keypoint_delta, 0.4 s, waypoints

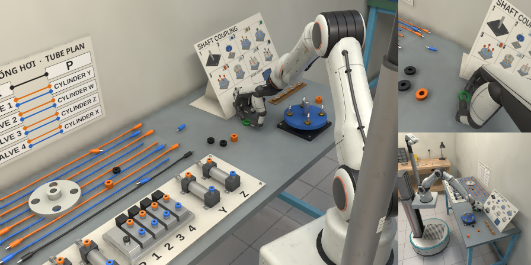R 140 878 1352, -12 99 -8, -59 -1 81, 14, tips 24 41 154, 24 92 156, 9 62 99, -14 58 88, -30 57 79. Base. Camera 880, -2 56 83, 100 4 0

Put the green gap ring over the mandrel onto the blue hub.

R501484500496501504501501497t500503499i500497499m500500500r500500500l500500500 B500500500
